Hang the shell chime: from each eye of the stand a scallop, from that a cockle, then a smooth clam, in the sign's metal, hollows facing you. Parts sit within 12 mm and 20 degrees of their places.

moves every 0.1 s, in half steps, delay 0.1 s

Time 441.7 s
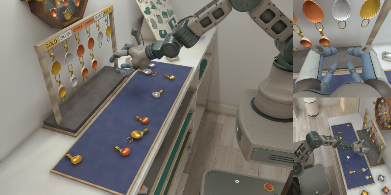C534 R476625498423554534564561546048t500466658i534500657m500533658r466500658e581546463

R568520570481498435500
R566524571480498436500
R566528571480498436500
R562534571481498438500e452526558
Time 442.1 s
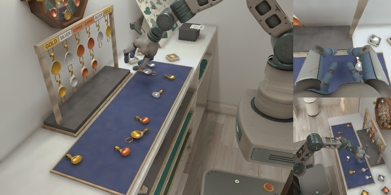C534 R489631510451583526584536542048t500466658i534500657m500533658r466500658e581542471

R556542566482496439500e435540557
R544544552483498448500e432544550
R527542535487498460500
R515534519493500476500
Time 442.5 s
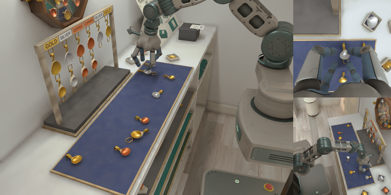C534 R500639522488598514591506541048t500466658i534500657m500533658r466500658e570549482

R507524510496500488500
R502514503
hold
hold
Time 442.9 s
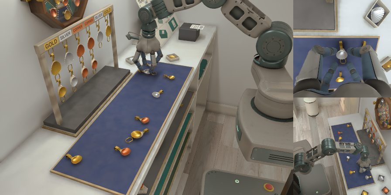C534 R502644524496599511591499541048t500466658i534500657m500533658r466500658e564553486

hold
R501508502500502500500t500506500i495500500m500495500r506500500
R501514502500504500500
R501518502500504500500t500506500i495500500m500495500r506500500
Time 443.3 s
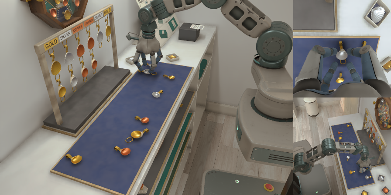C534 R502645524496599511591499540044t500469658i532500657m500532658r468500658e564553486

R501516502t500505500i495500500m500495500r505500500
R501512502t500503499i497500499m500497499r504500499
R500506500t500506498i492500497m500492497r508500497
Rt500501500i498500500m500498500r501500500
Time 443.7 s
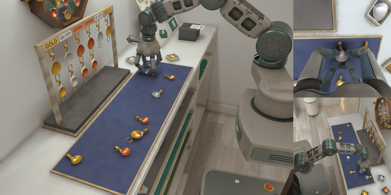C534 R502648525496599511592499539033t500475657i527500657m500526657r474500657e563555486

hold
Rt500503501i498500502m500498502r502500502
R500500500t500505500i491500501m500497501r504500501
Rt500506500i496500500m500495500r505500500
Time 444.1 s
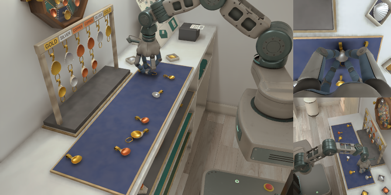C534 R502648524496599511592499539027t500477658i524500657m500523658r477500658e563555486

Rt500500499i500500499m500494500r506500500
Rt500498500m500494500r505500500
Rt500503499i494500498m500496498r505500498
Rt500507498i488500496m500493496r508500495
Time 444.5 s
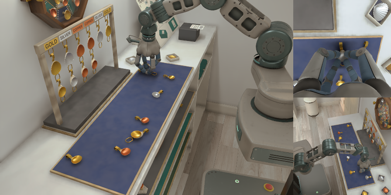C534 R502648524496599511592499539019t500479657i521500657m500518658r482500658e563555486

Rt500510496i485500495m500490494r512500493
Rt500506498i489500496m500492496r510500495
Rt500507497i488500495m500491495r511500494
Rm500490495r512500494
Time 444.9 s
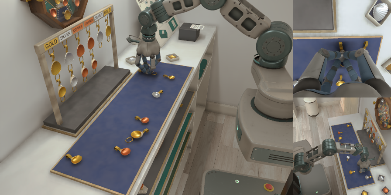C534 R502648525496599512592499539016t500482657i518500657m500517657r482500657e563555486

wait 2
R500500500
R500496500
R499484498
R498470497501502502500
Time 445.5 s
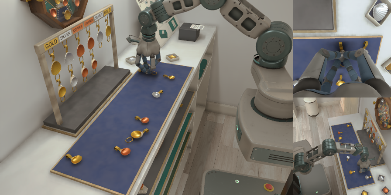C534 R502647524496599511592499539016t500482657i518500657m500517657r482500657e563555486

R490454490505502511500
R482444481509500523500
R469440470514500541500
R461444461516502555500
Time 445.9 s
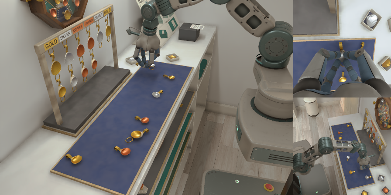C534 R499637522484597516592509539016t500482657i518500657m500517657r482500657e568549483

R456454455516502562500e578472451
R452464456519502565500
R449472455519500565500
R447476456519500565500
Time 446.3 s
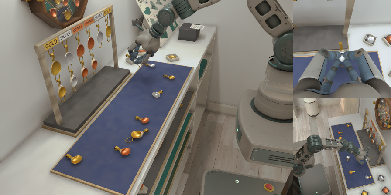C534 R488628513444578528581543541016t500482657i518500657m500517657r482500657e583543474

R446482457517500566500
R443486460517500566500e479544470
R440490464519500565500e456568472
R441494468519498565500e445588477
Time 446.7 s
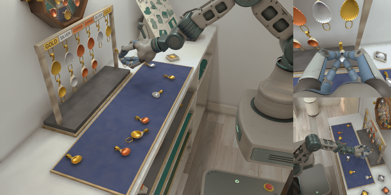C534 R476622504416540536553570547016t500482657i518500657m500517657r482500657e583547467

R445498477516498555500
R456500487513498542500
R468500493507498527500
R480502499503500515500
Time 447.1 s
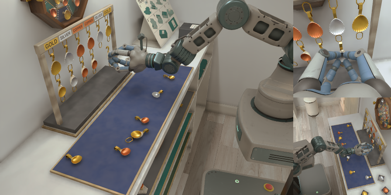C534 R464621500407503536524580555016t500482657i518500657m500517657r482500657e572566463

R490500502
R496502501501500502500
hold
hold
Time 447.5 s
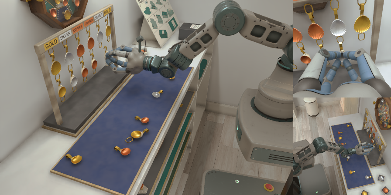C534 R463621500407500537522580556016t500482657i518500657m500517657r482500657e570569463

hold
R494492502503502500500
R488486504504502499500
R483488504503502498500
R483494507
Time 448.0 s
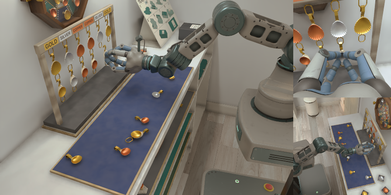C534 R461619501407500537523579557016t500482657i518500657m500517657r482500657e570569463

R483500507
R486502505
R492508503
R498512501
